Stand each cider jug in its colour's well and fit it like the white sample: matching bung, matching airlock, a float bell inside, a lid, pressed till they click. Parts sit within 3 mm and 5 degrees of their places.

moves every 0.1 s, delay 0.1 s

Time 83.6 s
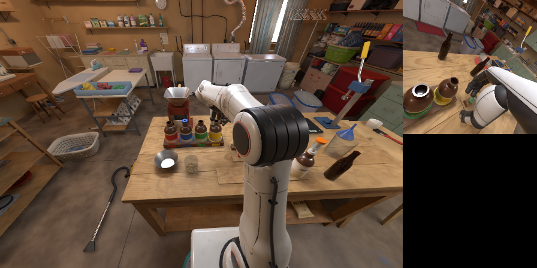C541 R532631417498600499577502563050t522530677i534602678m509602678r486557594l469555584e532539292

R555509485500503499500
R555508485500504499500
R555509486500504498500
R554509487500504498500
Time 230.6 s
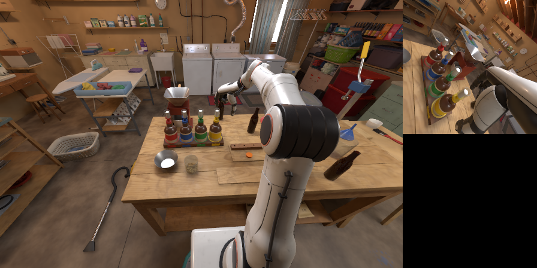C541 R535608431503599516426491567067t522506677i521628678m509562605r486557594l470555585e544542300

R506500506501481503500
R507501506501481503500
R507501507501482502500
R507500507501482502500
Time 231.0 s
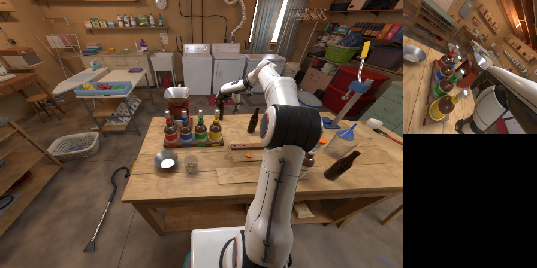C541 R538609434495598518411487544067t522506677i521628678m509562605r486557594l470555585e549550311

R506501507500482503500
R506502506500483502500
R505501504500489501500
hold
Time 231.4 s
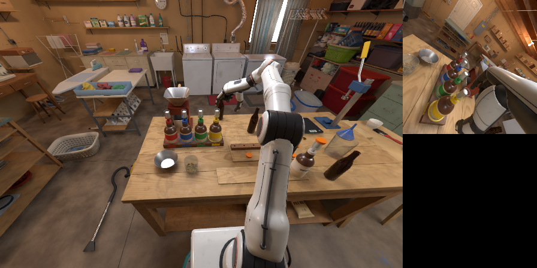C541 R540609437488598517404485522067t522506677i521628678m509562605r486557594l470555585e554562324

hold
R499499498
hold
hold
R501508496
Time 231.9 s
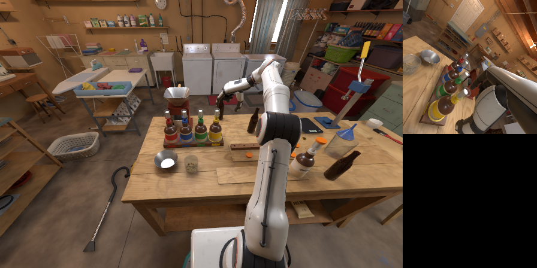C541 R540609437488598517404485522067t522506677i521628678m509562605r486557594l470555585e554562324

R502516493
R501515494
R500510497
R500506499
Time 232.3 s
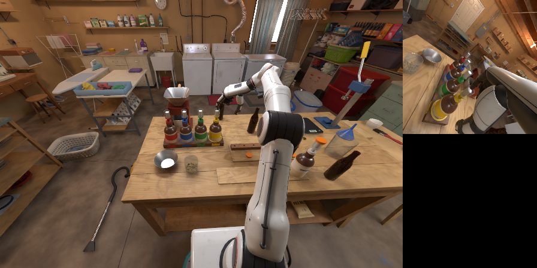C541 R540615435488598517404485522067t522506677i521628678m509562605r486557594l470555585e554560322

R500504499
R501502499
R502501500
R501501501i500498499
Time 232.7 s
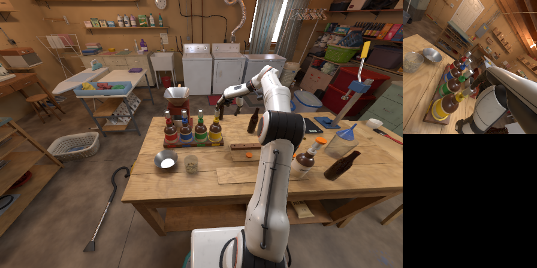C541 R540616435488598517404484522068t522506677i521629678m509562605r486557594l470555585e554561323

R501501501
R502500501
R502500501
R501497500i501498501
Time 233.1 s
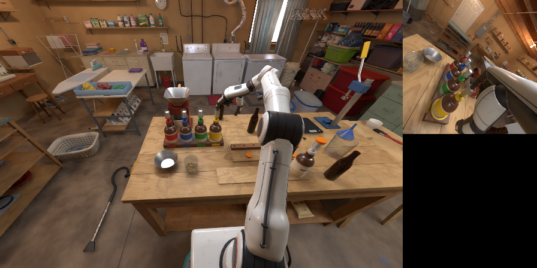C541 R541616436488598517404484522068t522506677i521628677m509562605r486557594l470555585e555562324

R500493499
R497484499i500499501
R495477500i500501500
R496482500
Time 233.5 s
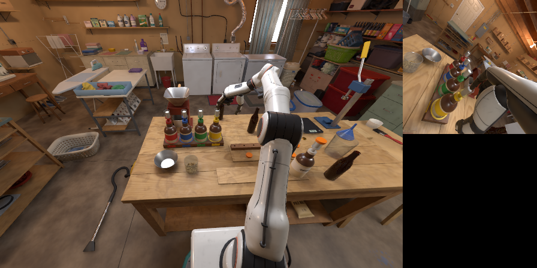C541 R540612437488598517404484522067t522506677i522626678m509562605r486557594l470555585e554562324

Ri500501500
hold
hold
R497491498499504500500
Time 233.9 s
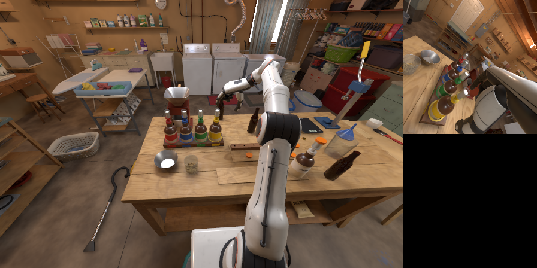C541 R540609437488598517404485522067t522506677i522627678m509562605r486557594l470555585e554563324

R494484497498508500500
R485481495498511500500
R478485494498514500500
R471489493497516501500
